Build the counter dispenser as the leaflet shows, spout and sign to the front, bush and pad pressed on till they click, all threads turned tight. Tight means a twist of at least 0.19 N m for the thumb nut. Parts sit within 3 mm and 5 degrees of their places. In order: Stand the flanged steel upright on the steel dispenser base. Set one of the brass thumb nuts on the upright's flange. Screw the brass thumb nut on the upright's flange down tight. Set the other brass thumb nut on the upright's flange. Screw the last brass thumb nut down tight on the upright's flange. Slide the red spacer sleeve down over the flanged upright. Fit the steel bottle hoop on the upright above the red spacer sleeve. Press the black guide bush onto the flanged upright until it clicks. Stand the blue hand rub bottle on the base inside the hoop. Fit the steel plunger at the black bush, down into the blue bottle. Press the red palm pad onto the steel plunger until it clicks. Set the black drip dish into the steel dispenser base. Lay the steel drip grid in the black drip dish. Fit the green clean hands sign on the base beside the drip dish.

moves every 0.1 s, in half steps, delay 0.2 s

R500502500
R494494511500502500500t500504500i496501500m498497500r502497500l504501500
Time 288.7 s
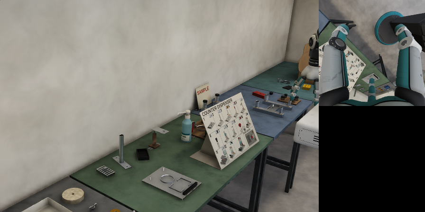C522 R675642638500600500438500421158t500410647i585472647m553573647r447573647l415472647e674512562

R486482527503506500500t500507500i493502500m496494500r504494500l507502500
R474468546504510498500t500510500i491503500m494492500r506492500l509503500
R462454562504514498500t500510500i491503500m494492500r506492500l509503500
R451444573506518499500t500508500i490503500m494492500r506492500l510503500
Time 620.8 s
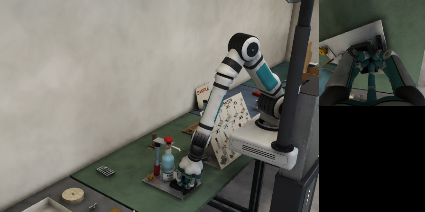C522 R534731589480597515467508406015t500483645i514496644m509511644r491511644l486495644e585579601

Rt500501500r503499499l499500501
Rt500500501i499500500m499499500r502500500l497500502
R504498501i499500500m499500500r501501500l497500501
R507498498t500499501i501499501m500501501r500502501l496500502
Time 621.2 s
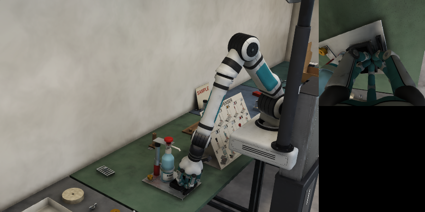C522 R534732589480597515467508406012t500484644i513496643m508510644r491510644l490496642e585579601

R510500498m500501500
R508500499t500498500i501499500m500501500l497499501
R504502501497500495500i502499501m501502501r500502501l497499501
R502504501495500491500i503499501r500503501l497499501
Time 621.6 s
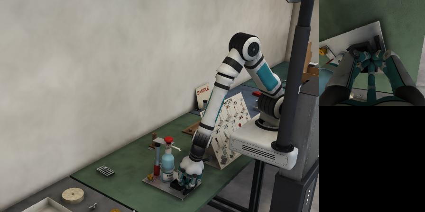C522 R535731588480597515467508406014t500484645i513496644m508511644r490511644l486496644e586579601

R499504504494498488500t500498501i503499502m502503501
R497504503493498489500t500500501i502499501m501502501r501501500l500500501
R499504502493500492500t500501500i499500500m499500500r502499499l503501499
hold
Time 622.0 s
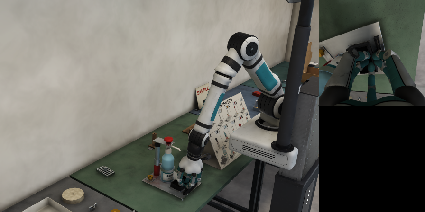C522 R535731588487598511468507405016t500482645i514496644m508511644r490512645l484495645e585579602

R502502501l502501499
Ri501500501m501501501r501500500l499500500
Rr501501500
Rt500499500i503499501m502503501r500502500l497499501
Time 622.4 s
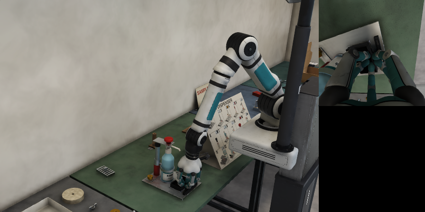C522 R535731588489599509469505405015t500482645i513495644m508511644r490512645l486496644e584579603

Rt500496501i506498502m504505502r498505501l495498502
Rt500495501i508497502m505507502r497506502l494498502
Ri508497502m505508502r497506501l495498501
Ri509498503m506508503
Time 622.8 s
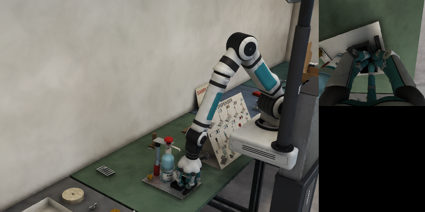C522 R535731588489599509469505405019t500480646i514495645m509512644r489514645l482494646e584579603

Ri510498503m507508503
R504502501i510498503m507508504
R504500501i511498503m508509504
R503500503i511499504
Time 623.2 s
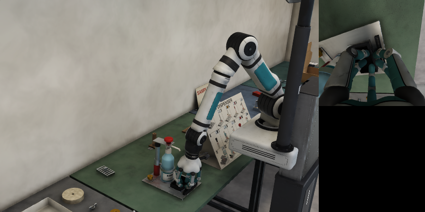C522 R535731588489599509468505405027t500477647i517493645m510515644r486519646l479493646e584579603

R503498503m508508504
R504494501i510499504m508508504
R506490499m508507504
R507488498i509500503
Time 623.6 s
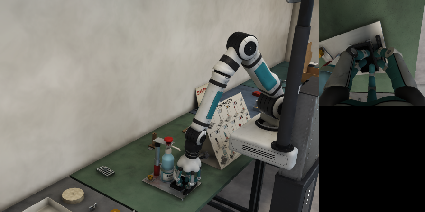C522 R535730589489599509468505405030t500477647i521492646m512519646r486519646l479493646e584578604

R506490499
R502496501i502500501
Ri495501498m497497499
Ri493501498m495495498
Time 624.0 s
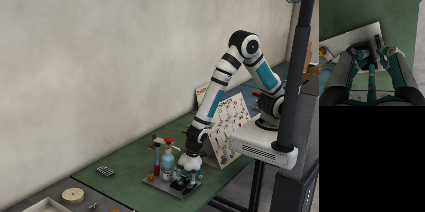C522 R535728588489599509469505405036t500477647i529492649m519524649r486519646l479493646e586577604

R502500501m495495497
R502498501t500502500i496500499m496496498l501501500
R501488496500500503500t500504500i494501499m496495499r502497500l504501500
R497478487501500506500t500504500
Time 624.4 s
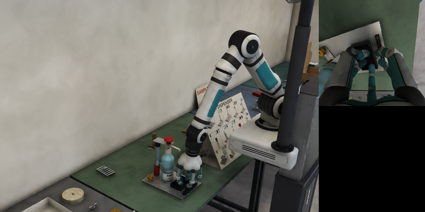C522 R535728588489599509468505405032t500477647i523493647m515520647r486519646l479493646e586577604

R487470469497506510500r502497500l503501500
R476464450493518515500t500502499i497501499m498498499r501498499l502501499
R465458438486540520500t500506497i492503496m495493496r505494496l508503496
R457454432480560525500t500500501i500500501m500499500r501499500l500500501
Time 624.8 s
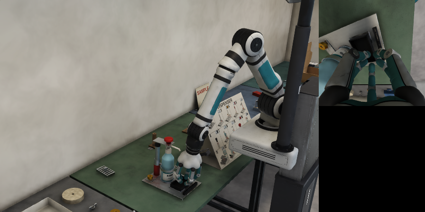C522 R533723583484598509465502406023t500481647i518494646m512516646r488516646l482494646e589575604

R449452436473570524500t500502499i497501498m498497498r502497499l503501498
R446456443470574522500t500497501i504499502m502503502r499502502l497499502
R441460452466578519500r499501502
R438462462465582518500t500498501i503499502l497499502
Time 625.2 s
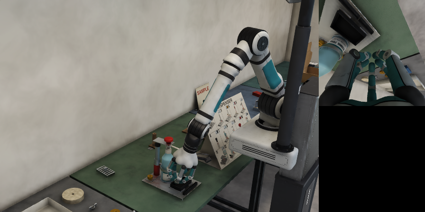C522 R523713569470595504430481432016t500484646i514495645m509512645r490513645l486495645e594573602

R435464473463582514500
R433468484461582513500
R430472494460584511500
R429478504458584507500
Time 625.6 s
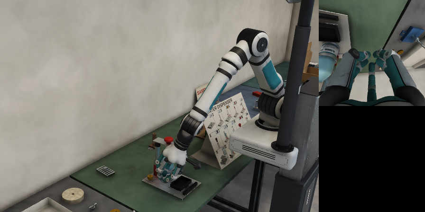C522 R508704561461592501409461490021t500482646i518494647m511515646r489515647l483494647e593574601

R428482516458584504500
R427486526459584503500
R427490536460582501500
R425494545460582498500
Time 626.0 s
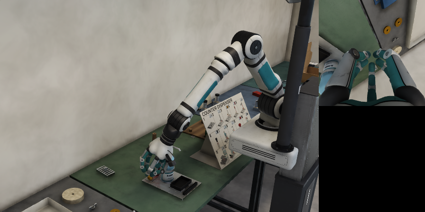C522 R492700563456590500426464556021t500482646i518494647m511515646r489515647l483494647e588577601

R425500555458582497500
R425504563460582496500
R426508572459582493500
R428512578462582490500
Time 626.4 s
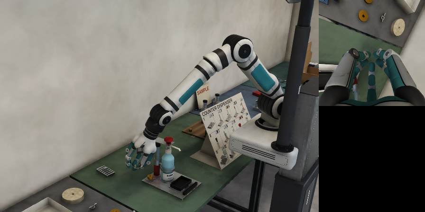C522 R476699573458591499474489596021t500482646i518494647m511515646r489515647l483494647e580582605

R431518585462580487500
R432522589462580487500
R434526594461580484500
R436530595461578481500
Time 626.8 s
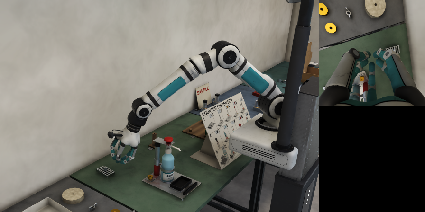C522 R461702590465594496534517592021t500482646i518494647m511515646r489515647l483494647e569589611

R441536594462576480500
R451540589464574478500
R463538571467566481500
R477536548474556484500
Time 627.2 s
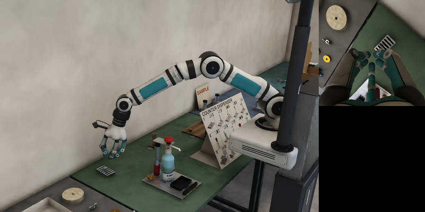C522 R447709610475596487582528550021t500482646i518494647m511515646r489515647l483494647e557604622

R490534525483536489500
R497532510493518497500
R500522503498506499500
hold
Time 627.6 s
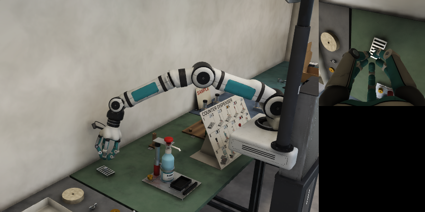C522 R443717618479595478596524514021t500482646i518494647m511515646r489515647l483494647e550617630

hold
hold
hold
hold
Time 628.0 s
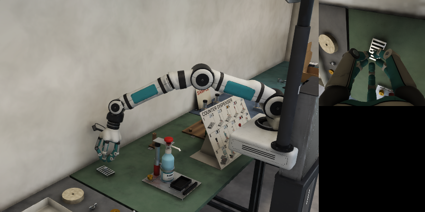C522 R443719619480596479596523513021t500482646i518494647m511515646r489515647l483494647e549620630

hold
R503498500
R504498498
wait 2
R503516503499498502500
R505532504499496502500
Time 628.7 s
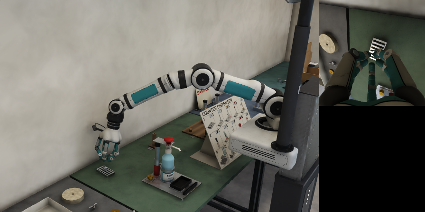C522 R443719618479596479596524513021t500482646i518494647m511515646r489515647l483494647e550619630

R505544504500496500500
R503544503502496501500
R503538503
R502528501
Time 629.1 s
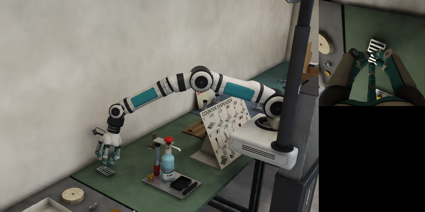C522 R443726619480595478596524515021t500482646i518494647m511515646r489515647l483494647e549622630

R502514501
R503504500
hold
hold
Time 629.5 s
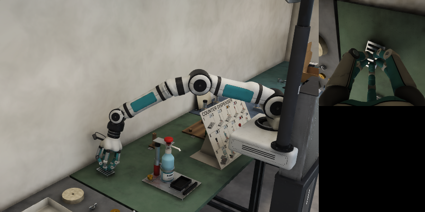C522 R443731619479595478596524516021t500482646i518494647m511515646r489515647l483494647e547626630

Rt500503500i496501500m498498500r502497500l503501500
R503500500t500505500i495502500m497496500r503496500l505502500
R503502500i495502500r504495500
Rt500505500i494502500m497496500r504495500l505502500
Rt500499500i494502499m497496500r504495499l501500499
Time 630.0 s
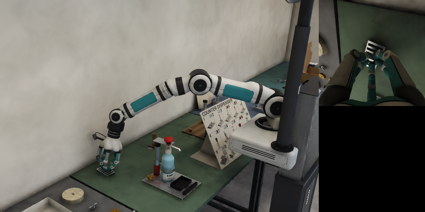C522 R443731619479595478596524516015t500485646i515495647m509513647r491512647l485495647e547626630

Rt500499500i494502499m497496500r504495499
Ri493502501m500500499r505493501
R502500501i493502502
Rt500504499i494502498m497496498r504495497l505501498
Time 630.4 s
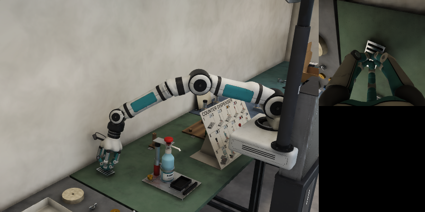C522 R443731619479595478596524516009t500485647i509497647m507510647r494508648l486496647e547626630

Rt500508496i490504490m493491495r506492490l510503495
Rt500509495i487505487m492488493r508489488l512504493
Rt500506496i489504490m495493495r507491490l509502495
hold
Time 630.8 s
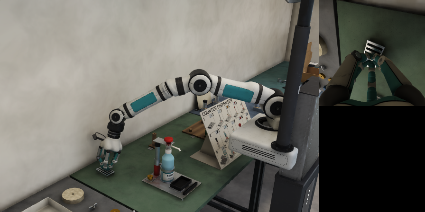C522 R443731619479595478596524516005t500487646i508497648m505508646r495507648l487496646e547626630

R503500500
Rt500506497r507490493l509501495
hold
R503500500i489504492m495493496l510501495
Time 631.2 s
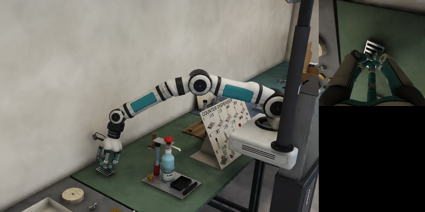C522 R443731619479595478596524516004t500487646i508497647m505507645r495507646l488497646e547626630

Ri488504492
Rt500507497
R502500501r507489492
Ri487505491m495493495l511502494
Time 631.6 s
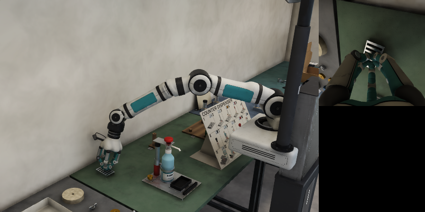C522 R443731619479595478596524516004t500487646i508497647m505507645r495506646l488496646e547626630

Rt500507496
Rm495492495l512501494
R504492498502494501500t500508496m494492495r508488491
R505480497505484504500i486505491
R512472482511464509500i486505490m494492494l513502493
R526474462519438515500
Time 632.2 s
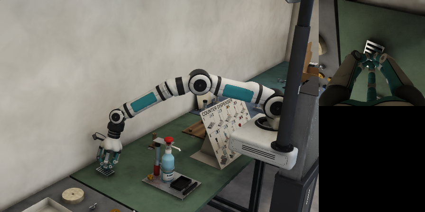C522 R443731619479595478595525519003t500487646i507497646m505507645r495506646l488496646e547626630

R541478443525422520500
R550478432526414521500
R558478429529412518500
R564480428530412517500
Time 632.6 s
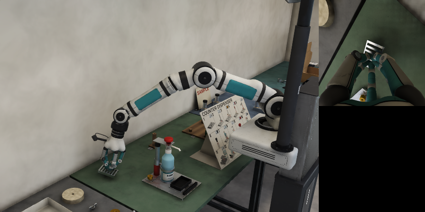C522 R449725609477596482572529563003t500487646i507497646m504506645r495506646l488496646e551616626

R567480431529412516500
R571480434529412516500
R573482438530410514500
R575484442531410512500
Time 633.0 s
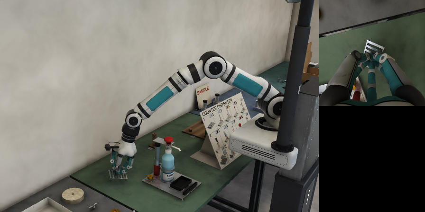C522 R462721594475596488513516598003t500487646i507497646m504506645r495506646l488496646e558602617

R574486450532412511500l513501493
R576486454534412509500
R577488459534412509500
R577490465532412508500
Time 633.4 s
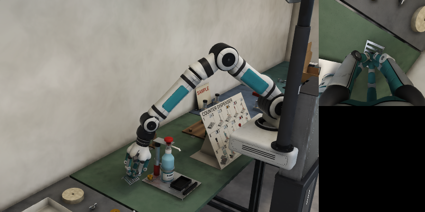C522 R478718583472596493449492586003t500487646i507497646m504506645r495506646l488496646e568592610

R578492473535414505500
R579494479535414505500
R579496485536414503500
R579498492536414503500
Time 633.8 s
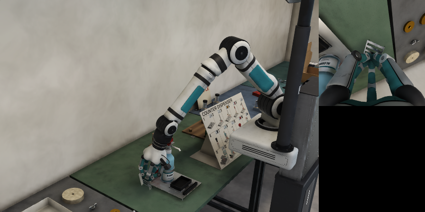C522 R494716576470595499410472532003t500487646i507497646m504506645r495506646l488496646e577584605

R578498496537414502500
R577500503537414499500
R576502511538414497500
R574504516538414497500t499508495i486504490m495492495l514500492
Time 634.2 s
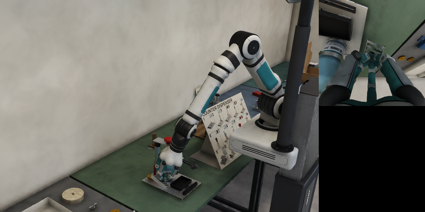C522 R511715574467594504412470463003t500487646i507497646m504506645r495506646l488496646e586577603

R572506522538414497500
R570508528539416496500
R566508533541418494500
R559508535539418493500
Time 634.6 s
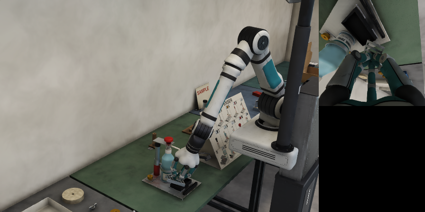C522 R527716578464593508454490412003t500487646i507497646m505506645r495506646l488496646e594573603

R546508532536428493500
R531508525528442494500
R512508520519460495500
R495508519510480498500
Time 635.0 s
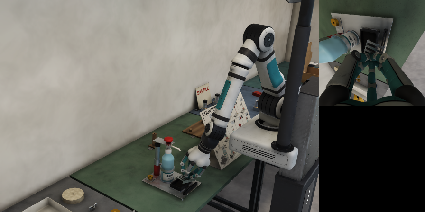C522 R538717585462592513509518402003t500487646i507497646m505506645r495506646l488496646e599570604

R482512522506492499500
R473514524
R475512521
hold
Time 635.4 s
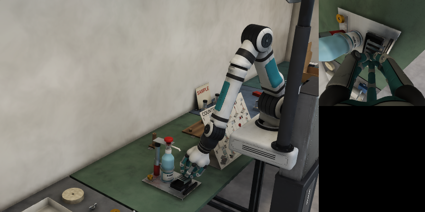C522 R536719589462591515524525406003t500487646i507497646m505506645r495506646l488496646e598571604

R499500504
hold
hold
hold
hold
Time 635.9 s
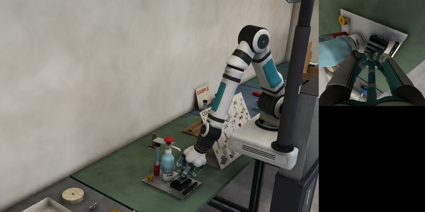C522 R533720591462591515523525406003t500487646i507497646m505506645r495506646l488496646e595572605

hold
R500502503t499508496m496493496
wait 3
R500502500
R500504500502500504500
R500506500
R500510500
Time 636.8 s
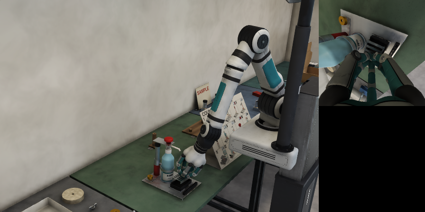C522 R533721591462591515523525406003t500487646i507497646m505506645r495506646l488496646e595572605

R500510500
R502510501
R503508503
R505504504
